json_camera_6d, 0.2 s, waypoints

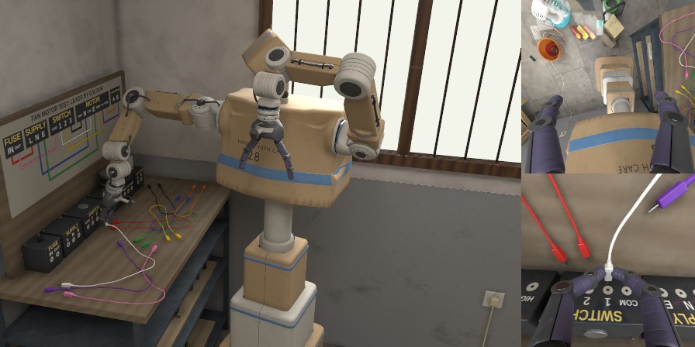R -590 185 1929, -34 84 42, -20 37 -91, 5, tips 0 -10 145, 0 11 146. L 15 -12 1405, -3 92 39, -90 -19 39, 126, tips 0 75 146, 0 -74 147. Base. Camera 981, 3 -92 -38
{"right": {"position": [-0.590, 0.185, 1.929], "rotation": [0.921, 0.387, -0.042, -0.199, 0.375, -0.906], "gripper": 0.005, "thumb": [0.000, -0.010, 0.145], "index": [0.000, 0.011, 0.146]}, "left": {"position": [0.015, -0.012, 1.405], "rotation": [-0.436, 0.335, -0.835, -0.899, -0.193, 0.392], "gripper": 0.126, "thumb": [0.000, 0.075, 0.146], "index": [0.000, -0.074, 0.147]}, "base": [0.000, 0.000, 0.000]}

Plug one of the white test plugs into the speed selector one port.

{"right": {"position": [-0.597, 0.185, 1.928], "rotation": [0.920, 0.388, -0.053, -0.207, 0.367, -0.907], "gripper": 0.000, "thumb": [0.000, 0.005, 0.138], "index": [0.000, -0.013, 0.134]}, "left": {"position": [0.015, -0.011, 1.405], "rotation": [-0.436, 0.335, -0.835, -0.899, -0.192, 0.393], "gripper": 0.126, "thumb": [0.000, 0.075, 0.146], "index": [0.000, -0.074, 0.147]}, "base": [0.000, 0.000, 0.000]}
